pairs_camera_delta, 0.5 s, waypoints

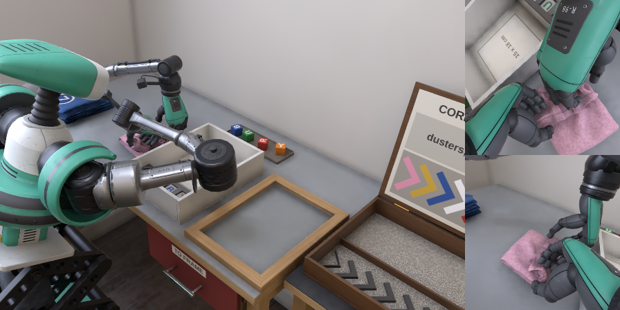R -295 -46 1522, -34 61 72, 61 -44 66, 32, tips 15 24 124, 21 70 125, 4 70 125, -13 70 122, -28 72 109. L -225 -81 1578, -42 48 77, -51 -83 23, 31, tips 15 -24 124, 21 -70 125, 4 -70 126, -12 -70 121, -28 -72 109. Base. Camera 873, 2 -83 -56

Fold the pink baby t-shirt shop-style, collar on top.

R: position x=+5 y=-12 z=-15 rotation rx=-1.2 ry=+0.5 rz=-1.6 grip=+1 thumb thumb_x=+0 thumb_y=-1 thumb_z=+0 index index_x=+0 index_y=+0 index_z=+0 middle middle_x=+0 middle_y=+0 middle_z=+0 ring ring_x=+0 ring_y=+0 ring_z=+0 little little_x=+0 little_y=+0 little_z=+0 | L: position x=+7 y=-12 z=-14 rotation rx=-2.4 ry=+0.7 rz=-2.0 grip=-1 thumb thumb_x=+0 thumb_y=+0 thumb_z=+0 index index_x=+0 index_y=-1 index_z=+0 middle middle_x=+0 middle_y=-1 middle_z=+0 ring ring_x=+0 ring_y=+0 ring_z=+0 little little_x=+0 little_y=+0 little_z=+0 | base forward=+0 left=+0 turn_left=+0.0
